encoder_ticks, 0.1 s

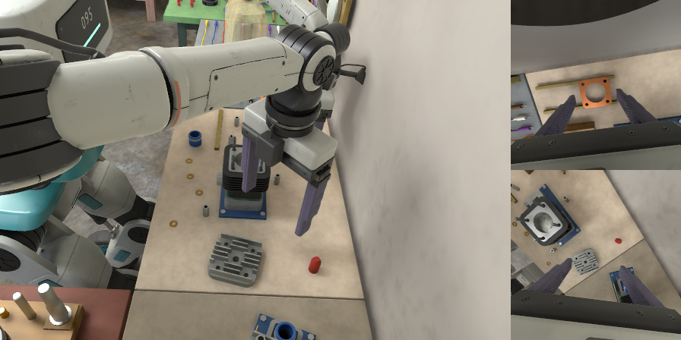R joints 126 39 -124 96 -63 79 0, 479 -220 172, 0 0 -100, 72 -70 0, 108. L joints 101 11 -120 60 -66 72 -137, 581 102 41, 0 0 -100, 1 -100 0, 93. Torso joints 278. Base. Camera 417 -621 644, 4 71 -70, 100 2 8
3485,2488,641,3136,1331,2950,2051,108,3196,2170,679,2728,1300,2866,486,93,278,0,0,2048

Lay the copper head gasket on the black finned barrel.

3459,2527,641,3118,1299,2956,1907,108,3196,2170,679,2727,1300,2866,486,93,278,0,0,2048
